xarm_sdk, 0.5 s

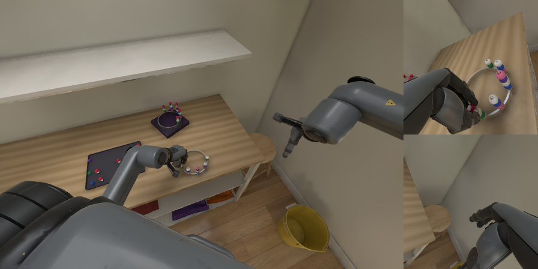R 520 -145 1073, 0 0 -100, 96 -28 0, 96, tips 17 -13 122, 29 106 123, 6 107 125, -18 107 121. L 411 246 849, 0 1 -100, -99 17 0, 8, tips 17 -34 123, 25 -59 124, 6 -57 124, -13 -40 64. Camera 120 27 1500, 58 23 -78, 36 -93 0
right.set_servo_cartesian([519.7, -144.8, 1073.4, -179.9, -0.2, 73.9])
right.set_gripper_position(850)
right.move_thumb(16.9, -12.7, 121.9)
right.move_index(29.1, 106.0, 123.5)
right.move_middle(5.6, 107.0, 124.6)
right.move_ring(-18.0, 106.8, 121.1)
left.set_servo_cartesian([411.3, 245.7, 848.9, 179.8, 0.5, -99.7])
left.set_gripper_position(70)
left.move_thumb(16.6, -33.6, 123.1)
left.move_index(24.6, -58.7, 124.5)
left.move_middle(5.6, -57.5, 124.3)
left.move_ring(-13.1, -40.0, 63.9)

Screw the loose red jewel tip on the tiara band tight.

right.set_servo_cartesian([520.1, -144.0, 1073.5, -179.9, -0.1, 73.9])
left.set_servo_cartesian([411.3, 247.3, 845.3, 179.2, 0.0, -152.9])
left.set_gripper_position(0)
left.move_thumb(17.6, -38.2, 122.1)
left.move_index(24.7, -56.0, 123.7)
left.move_middle(5.6, -55.5, 123.9)
left.move_ring(-13.2, -41.5, 60.3)
